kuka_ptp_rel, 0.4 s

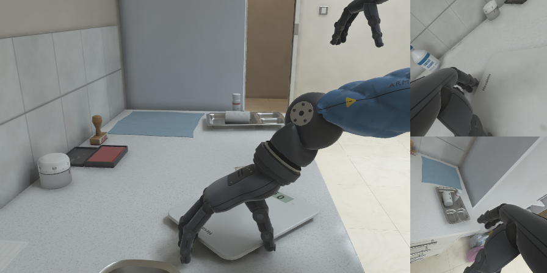R joints 133 2 -82 95 -91 98 -87, 424 85 268, 0 0 -100, 100 0 0, 96, tips 17 -13 122, 29 106 124, 6 107 125, -18 107 121. L joints 72 131 -86 116 69 -41 51, 246 685 19, 0 0 -100, -66 -75 0, 96, tips 16 13 122, 29 -106 124, 6 -107 125, -18 -107 121. Torso joints 301. Camera -95 998 345, 74 -59 -33, -62 -78 -1

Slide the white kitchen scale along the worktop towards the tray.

R: PTP_REL {A1 -0.18, A2 0.10, A3 -0.12, A4 0.12, A5 -0.10, A6 -0.12, A7 0.02}
L: PTP_REL {A1 1.33, A2 -2.85, A3 1.36, A4 3.80, A5 -5.06, A6 -5.13, A7 7.13}
SET_torso({t1 1.0})
